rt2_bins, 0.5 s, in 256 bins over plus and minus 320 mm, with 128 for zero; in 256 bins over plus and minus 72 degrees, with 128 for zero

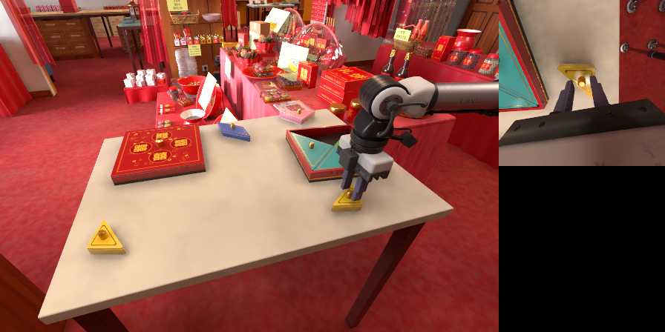R 584 103 50, 0 0 -100, -99 -16 0, 30. Base. Camera 200 389 441, 79 -10 -61, -13 -99 -1

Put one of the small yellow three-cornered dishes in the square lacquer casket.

0 128 128 125 128 128 128 255 128 128 128
